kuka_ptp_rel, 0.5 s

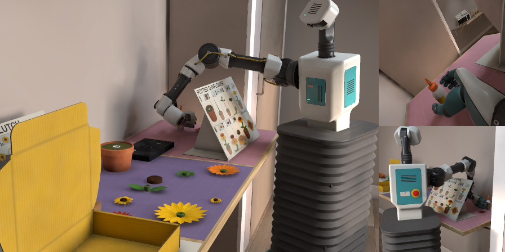R joints -55 124 74 -85 99 48, 227 -631 54, -37 -85 -37, -92 40 0, 53, tips 15 13 125, 21 81 125, 4 81 126, -12 81 122, -27 83 109. Torso joints 225. Base. Camera 1810 976 573, -69 -68 -24, -70 71 2

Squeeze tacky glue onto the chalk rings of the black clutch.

PTP_REL {A1 -0.11, A2 -0.07, A3 -0.15, A4 -0.05, A5 -0.10, A6 -0.10}
GRIP(40.9)
SET_thumb({thumb_x 0.0, thumb_y 6.6, thumb_z 0.0})
SET_index({index_x 0.0, index_y -6.0, index_z 0.0})
SET_middle({middle_x 0.0, middle_y -6.0, middle_z 0.0})
SET_ring({ring_x 0.0, ring_y -6.0, ring_z 0.1})
SET_little({little_x 0.0, little_y -7.7, little_z 0.1})
